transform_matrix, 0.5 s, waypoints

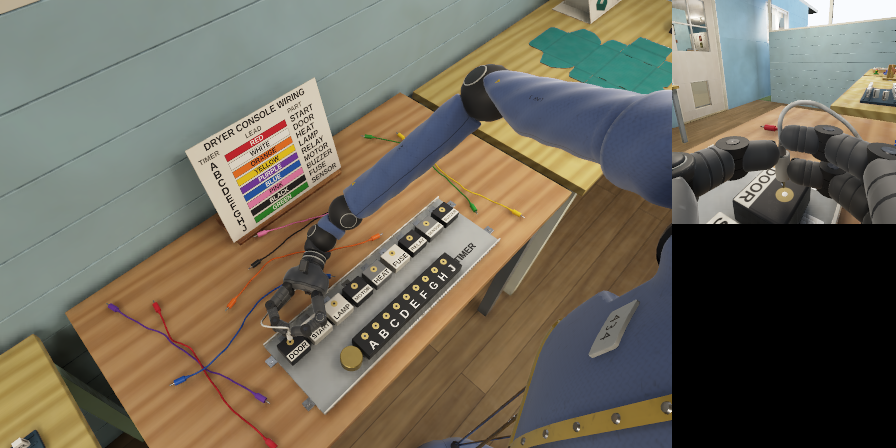R 616 -44 82, -23 97 -7, 97 23 -7, 3, tips 0 -15 158, 15 6 160, -15 14 161. Base. Camera 307 243 1031, 31 -52 -80, -87 -49 -2
matrix: 0.052 0.971 -0.232 0.616 0.089 0.227 0.970 -0.044 0.995 -0.071 -0.075 0.082; gripper: 0.003; thumb: 0.000 -0.015 0.158; index: 0.015 0.006 0.160; middle: -0.015 0.014 0.161
base: 0.000 0.000 0.000

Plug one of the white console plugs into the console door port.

matrix: 0.052 0.971 -0.232 0.618 0.089 0.227 0.970 -0.045 0.995 -0.071 -0.075 0.079; gripper: 0.000; thumb: 0.000 -0.009 0.155; index: 0.015 0.002 0.158; middle: -0.015 0.008 0.158
